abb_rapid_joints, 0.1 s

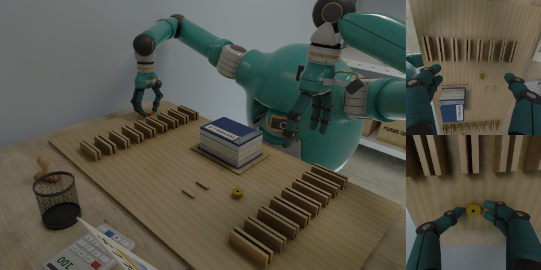R joints 123 121 -91 130 105 -86 33, 349 -405 33, 0 0 -100, 100 2 0, 37, tips 0 -28 146, 12 26 146, -12 26 146. L joints 129 84 -57 118 -61 109 71, 397 224 205, 10 0 -99, 99 1 10, 116, tips 0 67 146, 12 -66 147, -12 -66 147. Torso joints 375. Base. Camera 962 488 512, -62 -62 -48, -71 70 2
T_ROB_R: MoveAbsJ [122.6,121.0,-91.2,129.6,104.8,-85.9,32.9], vmax, fine, tool0;
T_ROB_R: g_MoveTo 37.3;
T_ROB_R: Set_thumb [0.0,-28.0,145.6];
T_ROB_R: Set_index [11.5,26.4,146.4];
T_ROB_R: Set_middle [-11.5,26.5,146.2];
T_ROB_L: MoveAbsJ [128.8,84.3,-57.4,118.3,-60.9,108.7,71.0], vmax, fine, tool0;
T_ROB_L: g_MoveTo 116.0;
T_ROB_L: Set_thumb [0.0,67.2,145.7];
T_ROB_L: Set_index [11.5,-66.0,146.8];
T_ROB_L: Set_middle [-11.5,-65.8,147.1];
Set_torso [375.3];
Set_base [0.0,0.0,0.0];

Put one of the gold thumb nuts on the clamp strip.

T_ROB_R: MoveAbsJ [122.2,121.0,-91.4,129.7,104.4,-85.4,32.9], vmax, fine, tool0;
T_ROB_R: g_MoveTo 37.4;
T_ROB_R: Set_thumb [0.0,-27.7,145.1];
T_ROB_R: Set_index [11.5,26.1,145.6];
T_ROB_R: Set_middle [-11.5,26.9,146.2];
T_ROB_L: MoveAbsJ [128.9,84.3,-57.3,118.2,-60.8,108.7,71.0], vmax, fine, tool0;
T_ROB_L: Set_thumb [0.0,67.1,145.8];
T_ROB_L: Set_index [11.5,-66.1,146.8];
